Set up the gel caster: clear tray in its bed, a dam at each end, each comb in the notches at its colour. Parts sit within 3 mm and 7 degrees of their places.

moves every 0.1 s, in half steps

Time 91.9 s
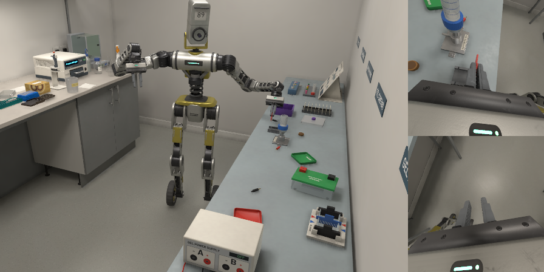C524 R412633704514590458405500468024e370625775 L614680738476567430405501533004e586661834

L488404506
L486406508
L484406510e518496486
L484406510e521498477
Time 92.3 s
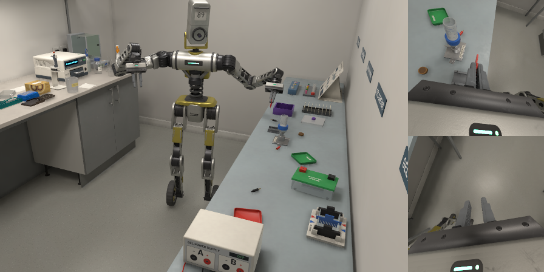C524 R412633704514590458405500468024e370625775 L611659740476567430405501533004e591656834

L486410508e528482483
L488426508
L490446506
L494472502
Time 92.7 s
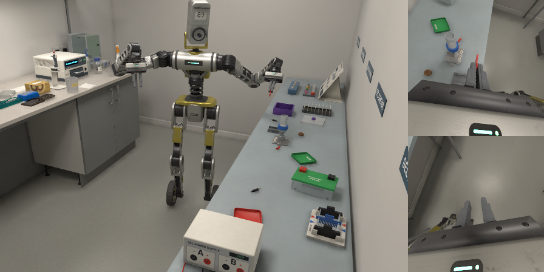C524 R412633704514590458405500468024e370624776 L608644742476567430406501533004e596652832

L498492500
hold
L502500500
hold
B503500500
B509500500
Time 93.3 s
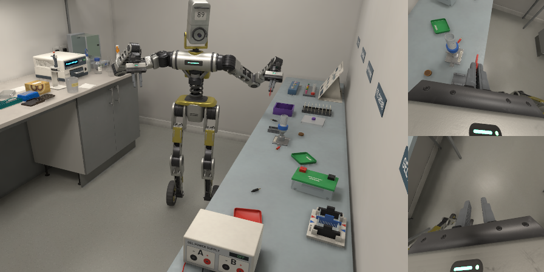C524 R412633704514590458405500468024e370624775 L609644742476567430406500533004e597652831

B516500499
B522500499
B527500499
B533500499
